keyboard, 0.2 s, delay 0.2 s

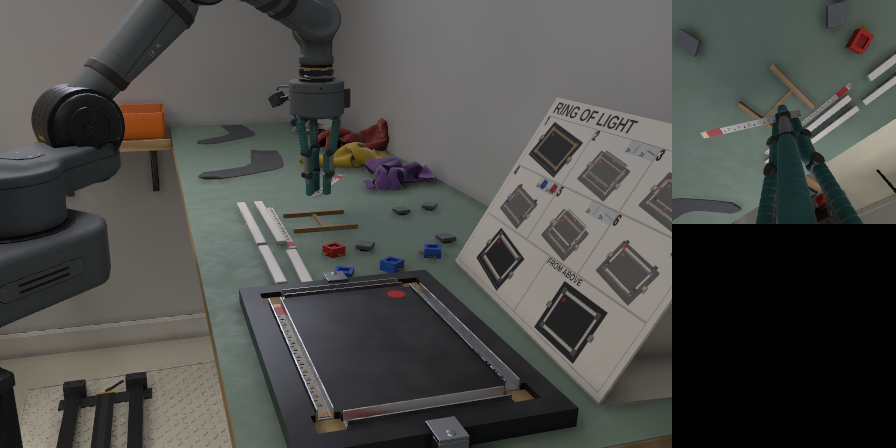R -34 306 1210, 0 100 2, 21 2 -98, 21. Base. Camera 381, 0 30 95, 100 0 0

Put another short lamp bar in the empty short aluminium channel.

> a1 s54 i1 e8 j2 x5
